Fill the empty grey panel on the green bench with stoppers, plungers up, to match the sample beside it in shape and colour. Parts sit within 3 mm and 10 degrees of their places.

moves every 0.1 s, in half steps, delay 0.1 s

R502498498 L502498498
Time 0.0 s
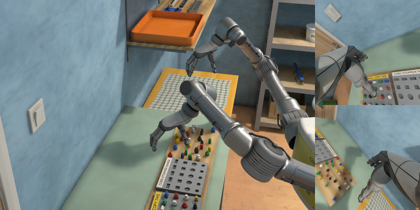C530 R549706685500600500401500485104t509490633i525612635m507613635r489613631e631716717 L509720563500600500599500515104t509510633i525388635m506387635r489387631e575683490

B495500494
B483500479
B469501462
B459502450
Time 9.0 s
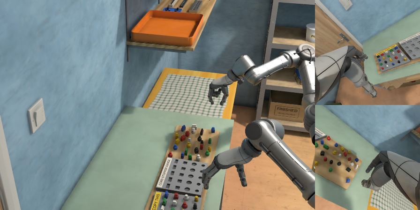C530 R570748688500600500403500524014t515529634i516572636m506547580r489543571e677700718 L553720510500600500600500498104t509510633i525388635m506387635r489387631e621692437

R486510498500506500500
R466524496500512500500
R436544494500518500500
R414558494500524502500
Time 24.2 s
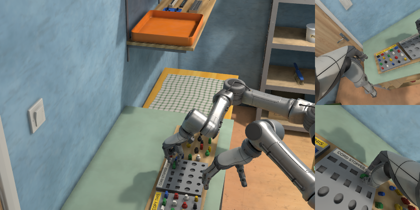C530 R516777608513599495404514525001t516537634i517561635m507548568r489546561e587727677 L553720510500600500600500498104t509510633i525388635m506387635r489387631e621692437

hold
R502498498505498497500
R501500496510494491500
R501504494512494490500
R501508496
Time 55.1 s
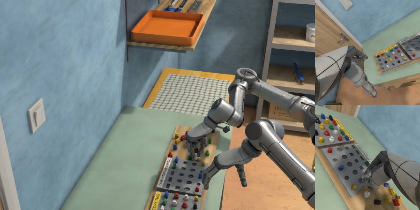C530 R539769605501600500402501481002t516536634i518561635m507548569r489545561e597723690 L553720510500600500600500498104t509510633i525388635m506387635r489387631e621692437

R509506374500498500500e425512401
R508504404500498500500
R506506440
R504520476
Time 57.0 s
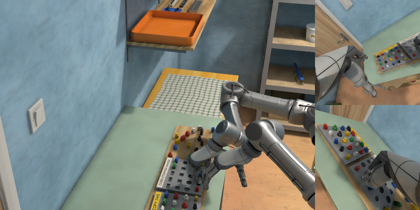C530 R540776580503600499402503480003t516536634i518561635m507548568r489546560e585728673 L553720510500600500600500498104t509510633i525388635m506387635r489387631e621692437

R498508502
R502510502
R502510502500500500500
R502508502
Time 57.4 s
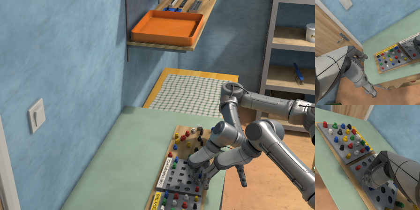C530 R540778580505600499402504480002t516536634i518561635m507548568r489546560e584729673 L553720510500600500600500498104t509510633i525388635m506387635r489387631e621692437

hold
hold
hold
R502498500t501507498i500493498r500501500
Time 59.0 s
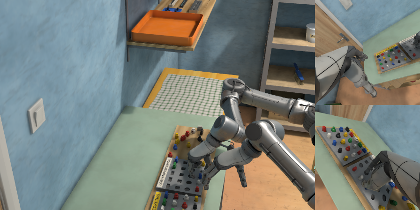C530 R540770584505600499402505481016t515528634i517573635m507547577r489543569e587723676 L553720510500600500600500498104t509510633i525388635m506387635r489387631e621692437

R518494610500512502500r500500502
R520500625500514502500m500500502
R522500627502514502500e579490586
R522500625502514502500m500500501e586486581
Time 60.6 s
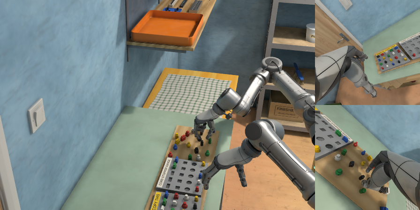C530 R551776654500600500400500508015t515528634i517573635m507547580r489543571e639718718 L553720510500600500600500498104t509510633i525388635m506387635r489387631e621692437

hold
hold
R501498496
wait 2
R502498500
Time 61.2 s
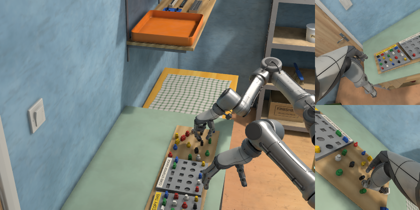C530 R551776654500600500400500508015t515528634i517573635m507547580r489543571e638718718 L553720510500600500600500498104t509510633i525388635m506387635r489387631e621692437

hold
R502510498t500502500i499497500
R500530498t501504500i500496500
R500536498i500496500
R500520498t500503500i500495500
Rt500503500i500496500
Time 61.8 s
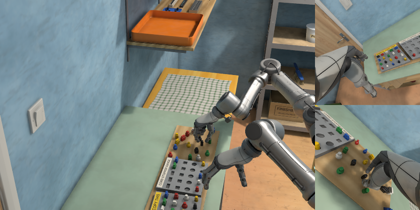C530 R551781654500600500400500508010t516532634i517569635m507547580r489543571e637721718 L553720510500600500600500498104t509510633i525388635m506387635r489387631e621692437

Ri500495500
Rt501503500i501495500
Rt501503500i501495500
R502494500i501495500
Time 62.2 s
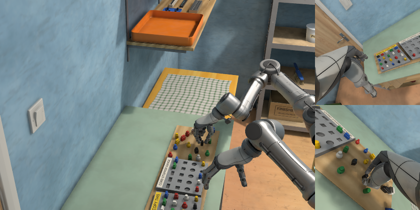C530 R551781654500600500400500508004t516535634i517564636m507547580r489543571e637721718 L553720510500600500600500498104t509510633i525388635m506387635r489387631e621692437

R502488500t500501500i500498499
R502470500t500505499i500494498m500500498r500500499
R500448498t501510497i501491496m500500496r500500497
R500442490t501511496i502490496
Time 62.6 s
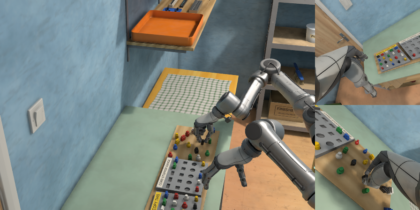C530 R551777654500600499400500508003t516535634i517562635m507547579r489543571e638718718 L553720510500600500600500498104t509510633i525388635m506387635r489387631e621692437

R500454478t501512497i502489497m500500497r500500497
R498470451500498500500t501511497m500500497r500500497e458496483
R493486418t501511497m500500497r500500497e426508470
R491496397500498500500t501511497m500500497r500500497e406518458
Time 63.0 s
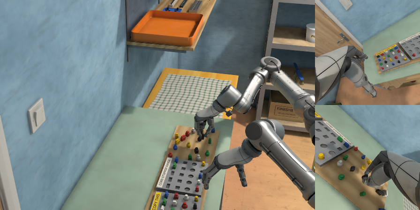C530 R550769647500600499400500508001t516536634i518561636m507547575r489543566e630717714 L553720510500600500600500498104t509510633i525388635m506387635r489387631e621692437

R490500389500496500500t501511497m500500497r500501497e399520447
R492500389
R494500390500498500500t501511497m500500497r500501497
R492502389500498500500
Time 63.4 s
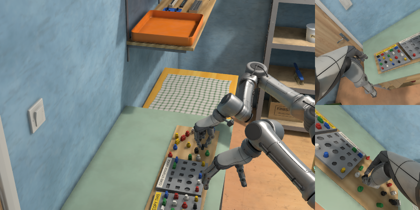C530 R548769627500600499400500506002t516536634i518561636m507547572r489544563e615720706 L552720510500600500600500498104t509510633i525388635m506387635r489387631e621692437

R492506391500496500500t501511497m500501497r500501498
R493506408
R496506437
R500514465t501511497i501489496r500501499
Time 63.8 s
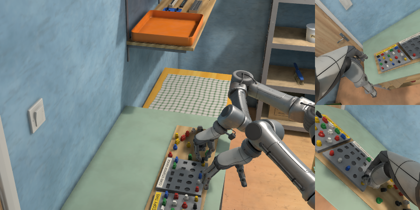C530 R546770603501600500400501504002t516536634i518561636m507548568r489545561e595724688 L552720510500600500600500498104t509510633i525388635m506387635r489387631e621692437

R502528488e490514488
R502530500
R502518502
hold
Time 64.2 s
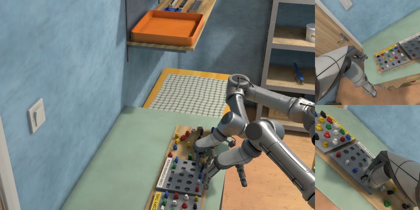C530 R546776600501600500400501504002t516536634i517561636m507548568r489546560e593727687 L553720510500600500600500498104t509510633i525388635m506387635r489387631e621692437

R502498500
hold
hold
hold
R502498502
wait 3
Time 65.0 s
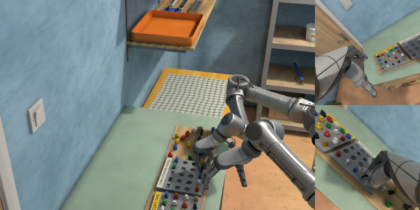C530 R546776600501600500400501504002t516536634i517561636m507548568r489546560e593727687 L553720510500600500600500498104t509510633i525388635m506387635r489387631e621692437

R500500502500500498500
R497504504499500494500
R495506503497500491500
R498508502499500496500
R502510500
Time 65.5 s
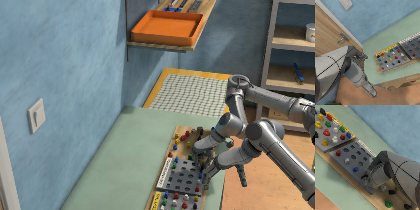C530 R545777600505600499400505504002t516536634i517561636m507548568r489546560e593727687 L553720510500600500600500498104t509510633i525388635m506387635r489387631e621692437

R502510500
R502508500
hold
hold
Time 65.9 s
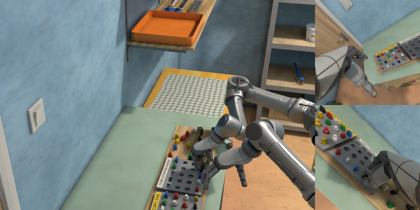C530 R545779600505600499400505504002t516536634i517561636m507548568r489546560e593728687 L553720510500600500600500498104t509510633i525388635m506387635r489387631e621692437

Rt501510497i502491497
R502500502t501505499i501496499
Rt500499500i500501500
R502500500
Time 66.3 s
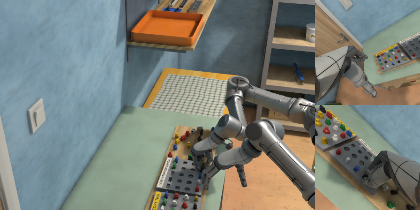C530 R545779601505600499400505504003t516536634i518562636m507548568r489546560e593728687 L553720510500600500600500498104t509510633i525388635m506387635r489387631e621692437

Rt500499500
Rt500499500i500501500
R502496500t500498500i500502500
R502490500t499494500i499507500m500500502r500499502
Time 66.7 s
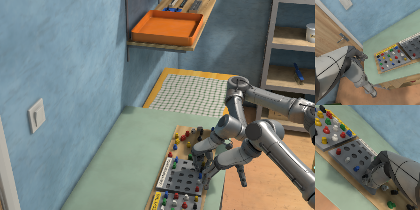C530 R545779600505600499400505504005t516534634i517563636m507548568r489546560e593728687 L553720510500600500600500498104t509510633i525388635m506387635r489387631e621692437

R502470502t499492500i499510500m500499505r500499505
R501454504t499494500m500499504r500497507
R501454520500506500500t500498500m500497505r500498507
R497464544500512500500m500498505r500499506
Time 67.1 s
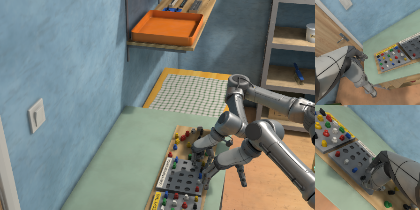C530 R545774601505600499400505504016t515527634i517572636m507547572r489545565e594725687 L553720510500600500600500498104t509510633i525388635m506387635r489387631e621692437

R491480580500522500500t500501500r500500504
R488494608502530502500e550490553
R488500622502534502500m500501502r500500501e558490556
R488500624502536502500e557492550
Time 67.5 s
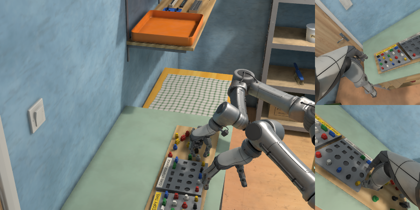C530 R542770619504600498402504521016t515527634i516574636m507545577r489543571e605721698 L553720510500600500600500498104t509510633i525388635m506387635r489387631e621692437

R486500621502536502500m500501502e554494543
R486502621502536502500
R486504621502534500500m499501502
R488508622504534501500
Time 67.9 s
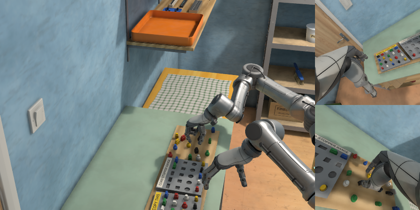C530 R539770644502600498411503546016t515528634i516574636m507546579r489543571e616720707 L553720510500600500600500498104t509510633i525388635m506387635r489387631e621692437

R486514621504534503500
R487520615502534502500e533502520
R492522586502526502500
R496514552502516502500
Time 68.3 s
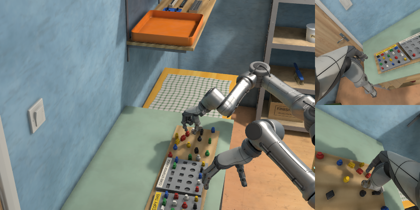C530 R536774669501600498425502566016t515528634i517574636m506547580r489543571e624720712 L553720510500600500600500498104t509510633i525388635m506387635r489387631e621692437

R498506522
R501502506502502500500
hold
hold
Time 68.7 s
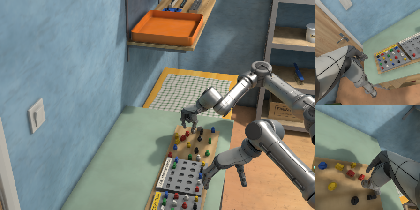C530 R536776674500600499428501569016t515528634i517574636m506547580r489543571e625721713 L553720510500600500600500498104t509510633i525388635m506387635r489387631e621692437

hold
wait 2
R503496496
hold
hold
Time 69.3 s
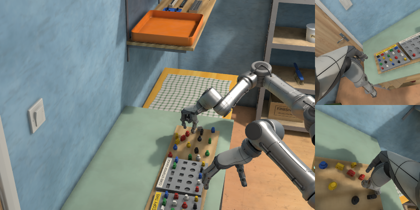C530 R536776673500600499428501569016t515528634i517574636m506547580r489543571e625721712 L553720510500600500600500498104t509510633i525388635m506387635r489387631e621692437

hold
R498522500t501504500i500495500
R494540499t501505500i500493500
R496532499t501505500i500493499
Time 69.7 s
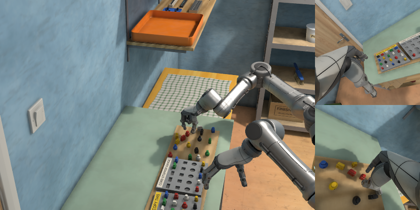C530 R535779673501600499428501569013t515529634i517571636m506547580r489543571e625722712 L553720510500600500600500498104t509510633i525388635m506387635r489387631e621692437

Rt501504500i501492499
Rt501504500i501494500
Rt500504500
Rt500502499i500499499
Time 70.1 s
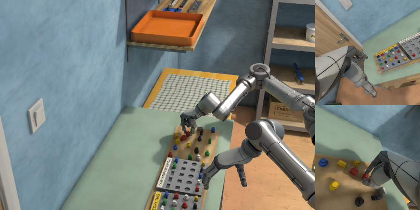C530 R535781673501600499428501569005t516534635i517564636m506547580r489543571e624724712 L553720510500600500600500498104t509510633i525388635m506387635r489387631e621692437

Rt500506498i500494497m500500498r500500499
R500490500t501510497i501490496m501500496r500500497
R500480500t501511497i502490497
R502458500t501511497i502490497m500500497r500500497
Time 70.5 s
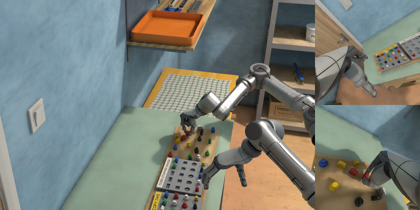C530 R534780673500600499428501569004t516535634i517563635m507547577r489543569e624723712 L553720510500600500600500498104t509510633i525388635m506387635r489387631e621692437

R503442496t501511497m500500497r500500497
R501446482500496500500t501510497m500500497r500500497
R498462463500490500500t501510497m500500497r500500497e482484487
R494480428500482500500t501510497m500500497r500501497
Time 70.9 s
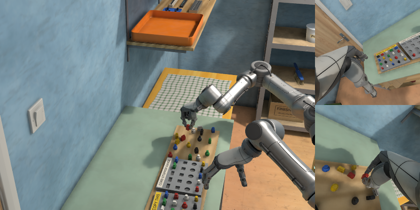C530 R534770670500600499426501567003t516536634i518563635m507547574r489544565e623719711 L553720510500600500600500498104t509510633i525388635m506387635r489387631e621692437

R491492397500474500500t501510497i501489496m500500497r500501497
R489498383500470500500t501510497m500500497r500501497
R489500381500470500500t500510497m500500497r500501498
R491500381500470500500t501510497m500501497e438510455
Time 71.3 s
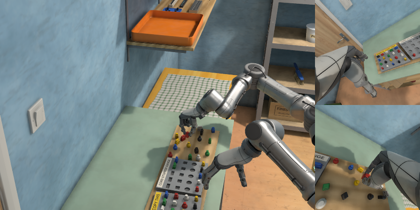C530 R532769647501600500414501551003t516535634i517563635m507548570r489545561e611721704 L553720510500600500600500498104t509510633i525388635m506387635r489387631e621692437

R491500381500470500500t501510497i502490497r500502499e439508451
R491504381498468502500t501510497e442510448
R490506387498470502500t501510497
R492506416498478500500t500510497
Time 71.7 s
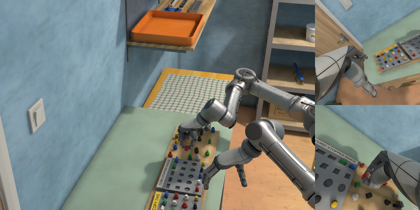C530 R530770622500600500405500530004t516535634i518563635m507549568r489547560e599723693 L553720510500600500600500498104t509510633i525388635m506387635r489387631e621692437

R497508447498486500500t500510497
R500522476t500510497
R503534494t500510497
R502526502t500510497
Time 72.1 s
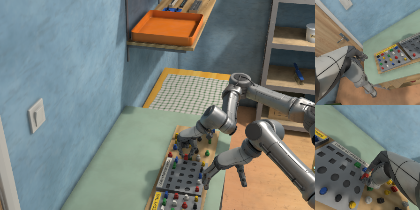C530 R529775615501600500403501524004t516536634i518563635m507549568r489547560e595726689 L553720510500600500600500498104t509510633i525388635m506387635r489387631e621692437

Rt500510497
Rt500510497
Rt500510497i501489496
Rt500510497
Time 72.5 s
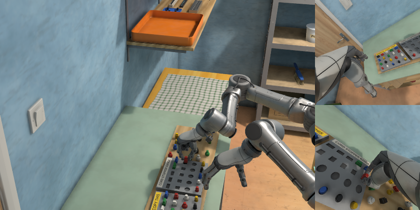C530 R529776615501600499403501524004t516535634i518563635m507549568r489547560e595727689 L553720510500600500600500498104t509510633i525388635m506387635r489387631e621692437

R502498500t500510497
Rt501510497
R502498502t501510497
Rt501510497
Rt501510497
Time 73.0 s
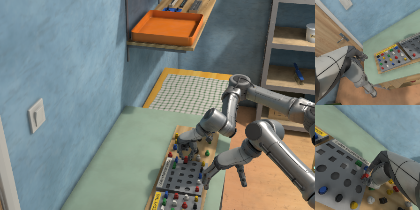C530 R529776615501600499403501524004t516535634i517562635m507549568r489547560e595727689 L553720510500600500600500498104t509510633i525388635m506387635r489387631e621692437

Rt501510497
Rt501510497
R502500500t501510497
R500504502502500500500t501510497
R500508502t501510497
R500510502t501510497
R502512500t500510497
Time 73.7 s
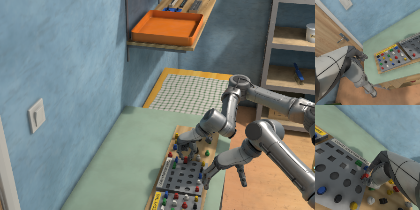C530 R528777615501600500403501524004t516535634i517562635m507549568r489547560e595728689 L553720510500600500600500498104t509510633i525388635m506387635r489387631e621692437

R502512500t500510497
R502508500t500510497
Rt500510498
Rt500510498
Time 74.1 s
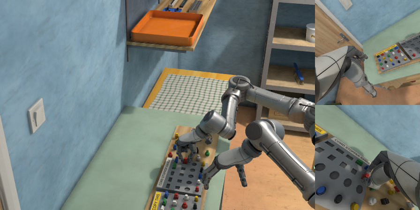C530 R528779615500600500403500524004t516535633i517563635m507549568r489547560e595729689 L553720510500600500600500498104t509510633i525388635m506387635r489387631e621692437

Rt500510498
Rt500510497
R504500501t500511497
Rt500508498i501492498
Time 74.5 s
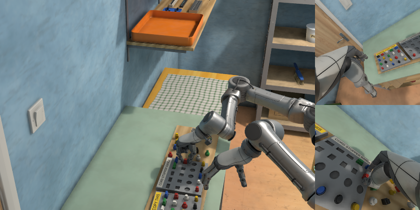C530 R528780615501600500403501524004t516535634i517562635m507549568r489547560e595729689 L552720510500600500600500498104t509510633i525388635m506387635r489387631e621692437

Rt500502499i501497499
Rt500499500i500500499
Rt500499500i500500499
Rt500499500i500501500
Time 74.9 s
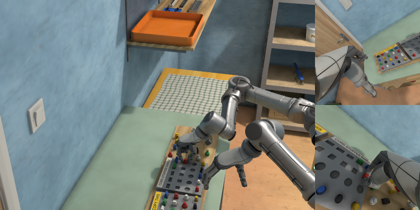C530 R528780615500600500403500524005t516534634i517564635m507549568r489547560e595729689 L553720510500600500600500498104t509510633i525388635m506387635r489387631e621692437

Rt500499500
Rt499496500i499502500
Rt499494500i499507500m500499503r500499503
Rt499496500i499509500m500498505r500499505
